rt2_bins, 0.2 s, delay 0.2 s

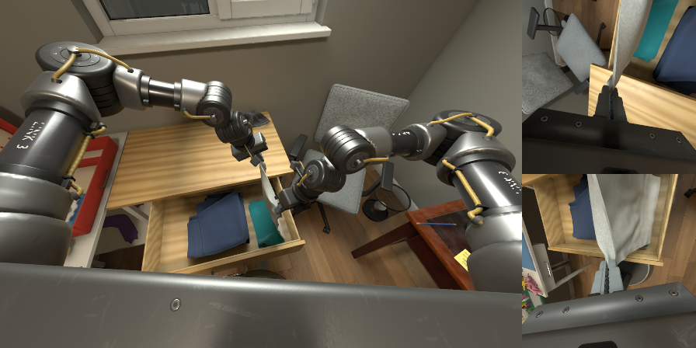R 360 -44 364, -2 42 -91, 46 -80 -38, 4. L 551 30 388, 25 -35 -90, -20 90 -40, 3. Base. Head 3 54. Camera 123 4 889, 58 3 -81, 5 -100 0

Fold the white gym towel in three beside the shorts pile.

0 129 136 118 126 128 123 251 129 135 116 127 124 126 245 128 128 128 128 128
